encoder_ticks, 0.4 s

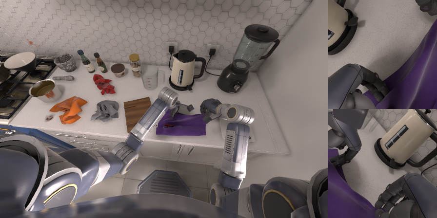R joints 2 5 4 111 19 -78 -26, 463 -176 518, 8 3 -100, 92 37 9, 0, tips 15 45 122, 21 58 125, 4 58 124, -13 55 121, -28 57 109. L joints -21 25 -12 80 0 -84 12, 474 -12 456, -24 9 -97, -91 33 26, 19, tips 15 -30 124, 24 -64 126, 6 -64 125, -10 -40 66, -21 -39 59. Torso joints 725. Base. Head 6 57. Camera 103 6 1095, 54 5 -84, 10 -100 0
2076,2101,2093,3310,2260,1162,1749,0,15,45,122,21,58,125,4,58,124,-13,55,121,-28,57,109,1812,2336,1917,2963,2049,1096,2188,19,15,-30,124,24,-64,126,6,-64,125,-10,-40,66,-21,-39,59,725,0,0,2048,2112,2699

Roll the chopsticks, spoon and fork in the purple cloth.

2076,2101,2093,3310,2260,1162,1749,0,16,54,118,21,51,123,4,56,124,-13,55,121,-28,57,109,1812,2328,1916,2971,2047,1095,2189,10,15,-35,124,24,-59,126,6,-59,125,-10,-40,66,-21,-39,59,725,0,0,2048,2112,2699
